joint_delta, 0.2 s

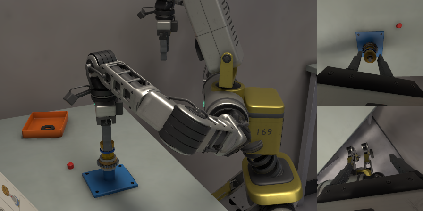R joints 1 136 47 109 -29 105 -132, 250 -220 230, 0 0 -100, 0 -100 0, 110. L joints 140 58 -112 106 120 -104 61, 370 275 122, 0 0 -100, 25 -97 0, 46. Torso joints 221. Base. Camera 159 1212 607, 7 -92 -38, -100 -8 -1

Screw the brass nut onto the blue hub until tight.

R500500500501500499500500 L528493462500510515776500 B500500500
